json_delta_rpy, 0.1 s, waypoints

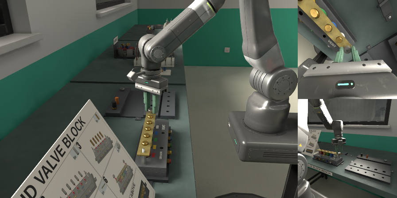R 487 65 917, 0 0 -100, 83 -56 0, 24. Base. Camera 413 902 1316, 9 -91 -40, -100 -9 -1

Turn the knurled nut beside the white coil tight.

{"arm": {"position": {"x": -0.6, "y": -0.2, "z": 0.3}, "rotation": {"roll": -0.1, "pitch": 0.0, "yaw": -22.9}, "grip": 0.29}, "base": {"forward": 0.6, "left": -0.5, "turn_left": 0.0}}
